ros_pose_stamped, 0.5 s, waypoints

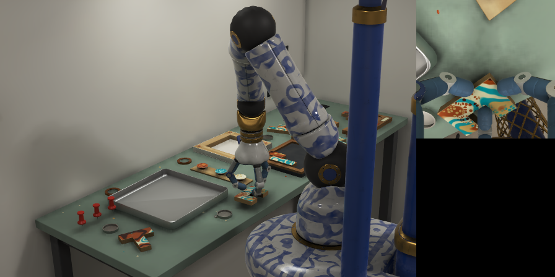R 338 -155 25, -1 0 -100, -95 -32 1, 32, tips 0 -24 132, 21 11 133, -21 11 133. Base. Camera -424 1227 804, 51 -78 -37, -84 -53 -3
pose: {position: {x: 0.3385, y: -0.1553, z: 0.0250}, orientation: {x: 0.811, y: -0.585, z: -0.002, w: 0.002}}
gripper: {position: 0.0316}
thumb: {thumb_x: 0.0000, thumb_y: -0.0238, thumb_z: 0.1321}
index: {index_x: 0.0210, index_y: 0.0108, index_z: 0.1329}
middle: {middle_x: -0.0212, middle_y: 0.0111, middle_z: 0.1334}
base: {forward: 0.0000, left: 0.0000, turn_left: 0.000}

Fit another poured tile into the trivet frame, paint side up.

pose: {position: {x: 0.3374, y: -0.1608, z: 0.0376}, orientation: {x: 0.828, y: -0.561, z: -0.002, w: 0.002}}
gripper: {position: 0.0164}
thumb: {thumb_x: 0.0000, thumb_y: -0.0217, thumb_z: 0.1309}
index: {index_x: 0.0159, index_y: 0.0088, index_z: 0.1303}
middle: {middle_x: -0.0153, middle_y: 0.0087, middle_z: 0.1305}
base: {forward: -0.0001, left: -0.0001, turn_left: 0.000}
